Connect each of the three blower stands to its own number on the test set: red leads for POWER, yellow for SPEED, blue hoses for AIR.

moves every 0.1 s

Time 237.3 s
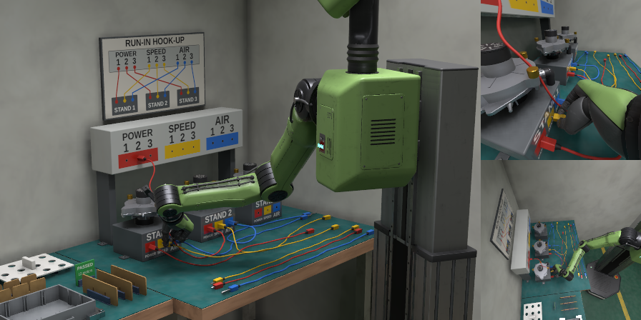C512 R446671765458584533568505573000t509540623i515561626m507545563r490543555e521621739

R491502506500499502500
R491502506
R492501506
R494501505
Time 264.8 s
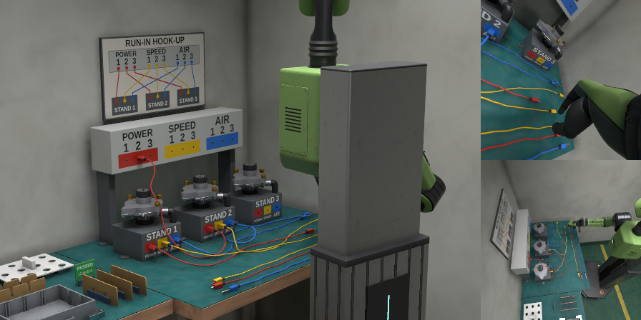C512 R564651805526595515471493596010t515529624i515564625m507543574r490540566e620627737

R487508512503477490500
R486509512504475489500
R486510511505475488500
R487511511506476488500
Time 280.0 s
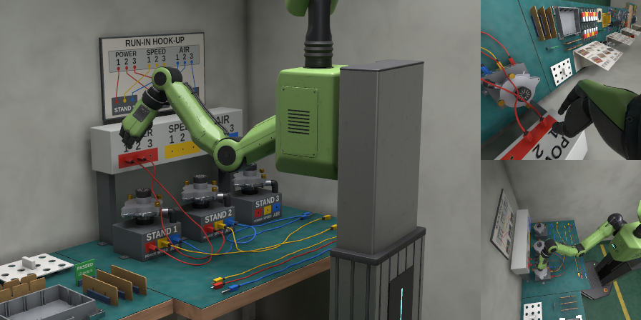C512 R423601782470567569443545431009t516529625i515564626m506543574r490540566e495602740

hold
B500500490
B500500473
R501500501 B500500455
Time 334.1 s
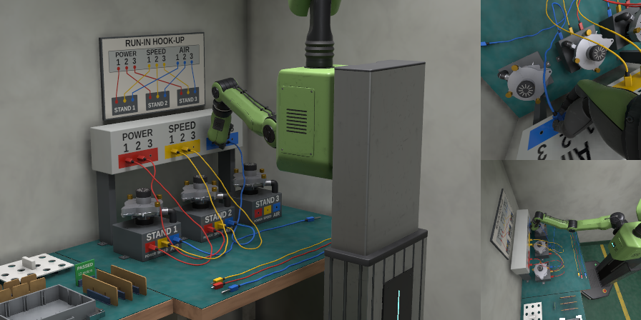C512 R485616867508547588465584458006t517533623i516563625m506545563r490543556e528593782

Rt500497501m500500502r500499502
R500500499t499497501m500499505r500498506
R500498494i499501500m500499504r500497507
R500494488499500500500t498499501m500499507r500499506
R503490482499501499500r500500504
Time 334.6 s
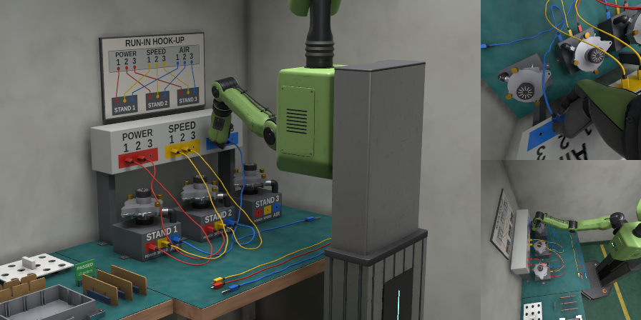C512 R485615864508547588465584458009t516530624i515564625m507543569r490540563e529595781

R509487476499502499500m500500505
R520486469499508501500
R531486466500515503500
R538491470505516506500m500501501
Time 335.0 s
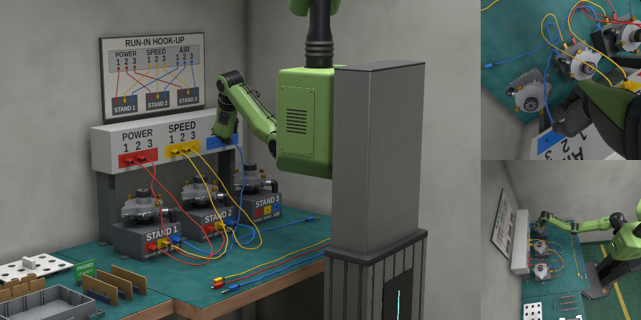C512 R491610853514548587461583460009t515530625i515565625m507543573r490541565e533604778

R538495476511514508500
R535497483516512511500r500499501
R530496488519511514500
R523493490518510518500
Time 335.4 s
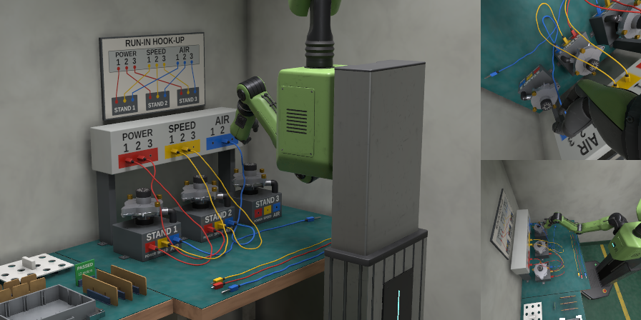C512 R509607843526532591440579489009t515530625i515564625m507544574r490540566e551618774

R519491491516510520500
R518493490511511521500
R519495489506513522500
R523499490501517520500
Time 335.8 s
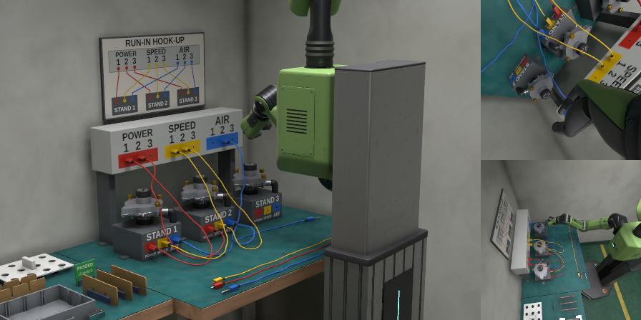C512 R517603839533526591418555514009t515530625i515564625m507544574r490540566e568622772

R527503492497520517500
R531506496494523513500
R534508501492525509500
R536515510492526506500
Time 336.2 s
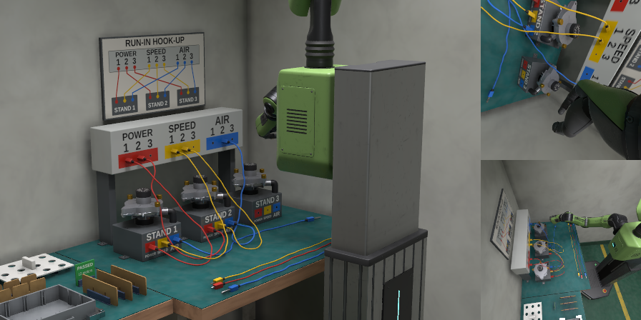C512 R532606836554542573417540539009t515530625i515564625m507544574r490540566e578618775

R535523517493526505500
R530532520498522509500
R524539519503518513500
R518543516506514516500
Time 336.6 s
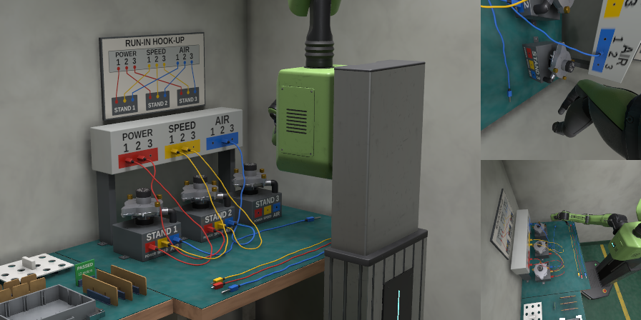C512 R545621844569553549430532564009t515530625i515565625m507544574r490540566e587615775

R513544512507511519500
R510547510507509520500
R509549509505507521500
R508553507502505519500
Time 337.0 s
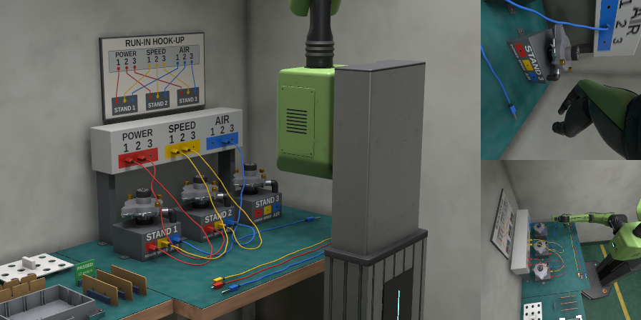C512 R550642849558568545435506576009t515530625i515565625m507544574r490540566e599615770

R507554506499504516500
R505548504497502511500
R503539502497499505500
R501528501497498502500
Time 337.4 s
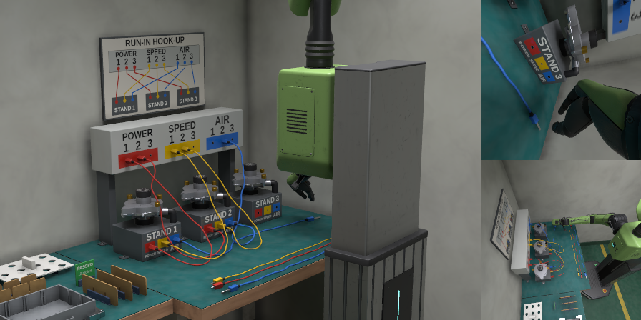C512 R553663851547579540437498578009t515530625i515564625m507544574r490540566e601619765

R500519500
R500509500
R500503500
hold
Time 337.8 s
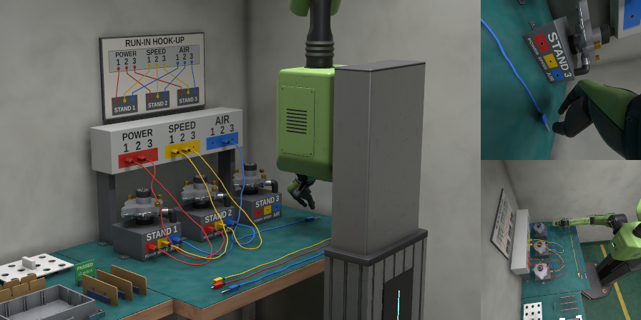C512 R553668851546580539437499577009t515530625i515564625m507544574r490540566e600621764

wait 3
R499500499
hold
R499500500500500500500
hold
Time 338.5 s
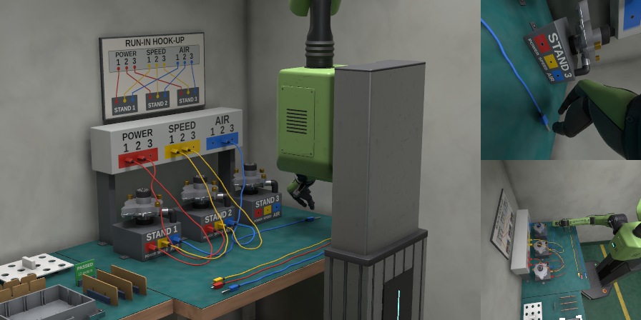C512 R553668851546580539436499577009t515530625i515564625m507544574r490540566e600621764

hold
hold
R500503500
R500507501499500501500
R500512502
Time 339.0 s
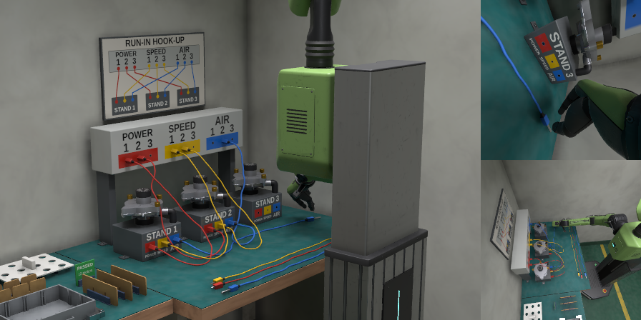C512 R552670851546580539436499577009t515530625i515564625m507544574r490540566e599621763

R501516504499500501500
R501517504499500501500
R501517503499500501500
R501513502499499500500
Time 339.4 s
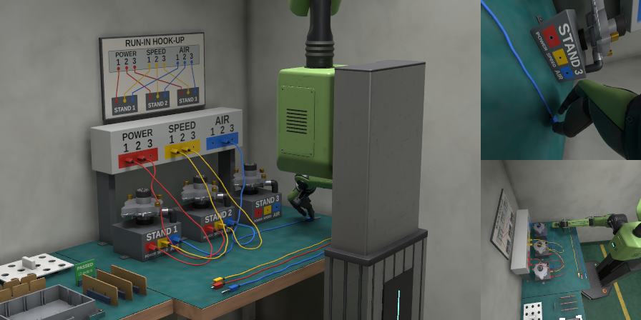C512 R553677853544582537436500577009t515530625i515564625m507544574r490540566e596623763

R501508501
R501504500500500500500
hold
R500500500
Rt500499500
Rt500505500i500496500
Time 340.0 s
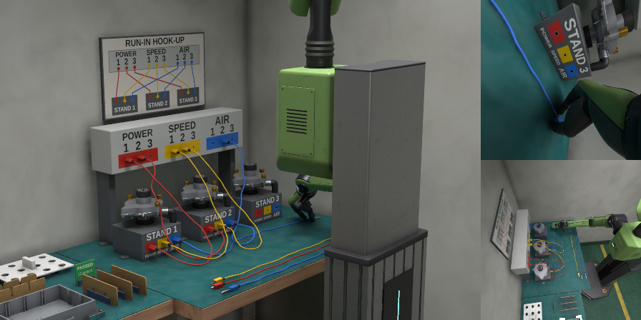C512 R553679853544582537436500577009t515530625i515564625m507544574r490540566e595624763

Rt500506500i500495500
Rt500506500i500495500
Rt500506500i500495500
Rt501506498i501495498
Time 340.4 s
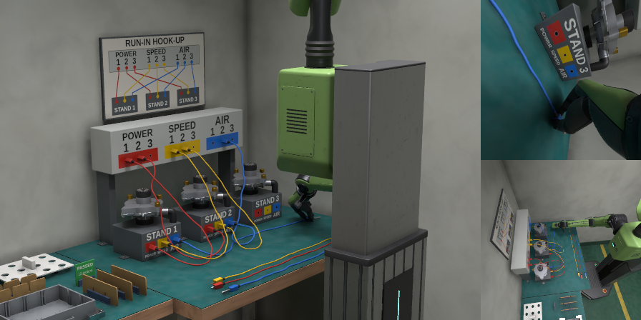C512 R553679853544582537436500577002t515535625i515560626m507544574r490540566e595624763

Rt502516494i503485494m500500498r500500498
Rt503525489i504476489m500500497r500500497
Rt504528488i505474488m500500497r500500497
Ri503473487m500500497r500500497
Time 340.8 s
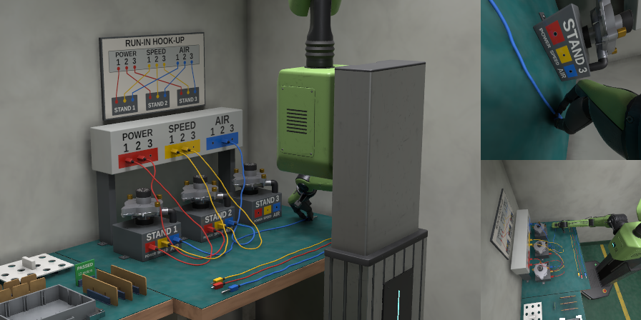C512 R553679853544582537436500577000t513538624i519559625m507544571r490540564e595624763

Rm500500497r500500497
R500499500t507526488i504474488m500500497r500500497
R499493499t508527488m500500497r500500497
R497486498501500500500
